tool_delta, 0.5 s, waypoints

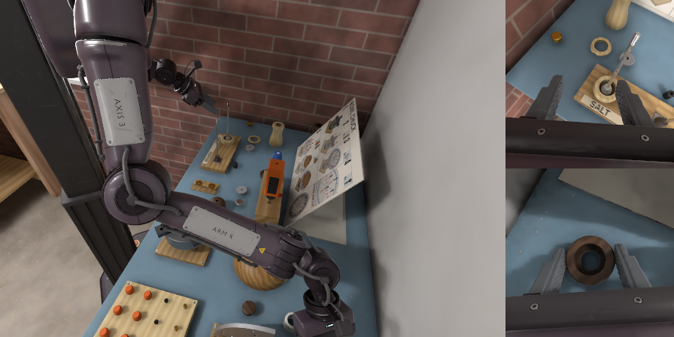R 200 646 126, 17 79 -59, -96 0 -28, 54. L -110 522 905, 72 67 19, 26 0 -97, 60. Base. Camera 680, 5 67 74, 100 -8 0

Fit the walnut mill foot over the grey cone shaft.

R493438309526499467495 L500500500500500500500 B500500500
